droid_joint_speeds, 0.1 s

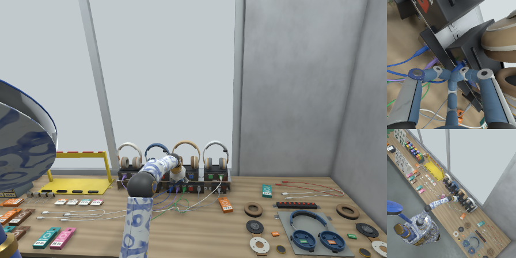R joints 2 29 -7 80 11 36 48, 715 -64 106, 58 -2 -81, 38 -87 30, 0, tips 0 -8 133, 5 3 130, -8 6 134. Torso joints 326. Base. Camera -312 -239 784, 94 8 -33, 7 -100 -4

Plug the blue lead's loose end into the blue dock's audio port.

[0.00, -0.08, 0.00, 0.12, 0.00, -0.04, -0.01, 0.94, 0.000, 0.000, 0.000, 0.000, 0.000, 0.000, 0.000, 0.000, 0.000, 0.000, 0.000, 0.000, 0.00]
